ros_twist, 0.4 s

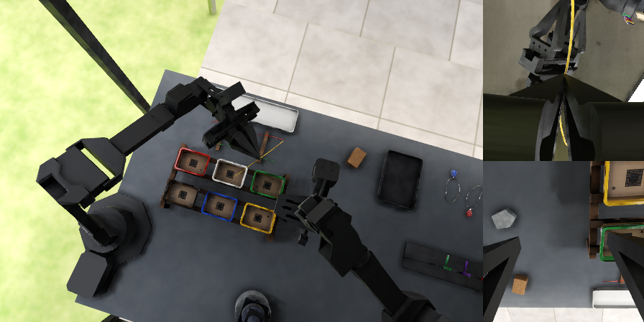R 289 -9 1021, 3 -6 -100, -7 100 -6, 66. L 372 145 1078, -48 -88 -1, 84 -46 -28, 0. Camera 230 131 1697, 18 6 -98, 37 -93 1

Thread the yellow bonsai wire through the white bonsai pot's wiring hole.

right_twist: {linear: {x: 0.000, y: 0.000, z: 0.000}, angular: {x: 0.00, y: 0.00, z: 0.00}}
right_gripper: {position: 0.066}
left_twist: {linear: {x: -0.004, y: -0.015, z: -0.057}, angular: {x: -0.15, y: 0.02, z: -0.45}}
left_gripper: {position: 0.000}
